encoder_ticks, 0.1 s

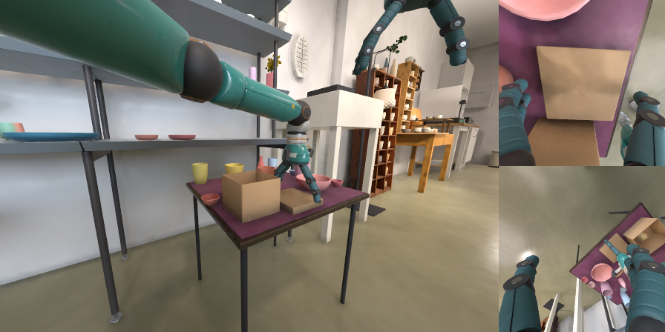R joints 158 70 -84 89 115 -106 -34, 562 -181 342, 0 0 -100, 0 100 0, 126, tips 0 -75 146, 12 74 147, -12 74 147. L joints 131 25 -90 41 -81 81 -91, 695 -2 37, 0 0 -100, -71 -71 0, 126, tips 0 85 140, 12 -84 141, -12 -84 141. Torso joints 133. Camera 178 21 209, 96 22 -18, 23 -97 0
3844,2842,1094,3059,3356,836,1659,126,0,-75,146,12,74,147,-12,74,147,3537,2330,1028,2516,1122,2968,1015,126,0,85,140,12,-84,141,-12,-84,141,133

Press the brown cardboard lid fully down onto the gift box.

3844,2842,1094,3059,3356,836,1659,126,0,-75,146,12,74,147,-12,74,147,3524,2327,1025,2513,1118,2956,1010,126,0,81,141,12,-82,143,-12,-82,143,133
